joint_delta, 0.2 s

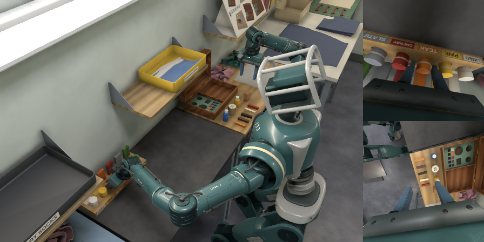R joints 134 69 -93 117 -57 116 -35, 311 -304 1081, 0 -1 -100, 100 -1 0, 58. L joints 93 68 -101 90 74 -51 30, 587 418 850, 57 2 -82, 0 100 2, 41. Torso joints 285. Base. Camera -134 1045 1958, 40 -65 -65, -85 -52 0

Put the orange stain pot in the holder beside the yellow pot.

L500500500500500500500506
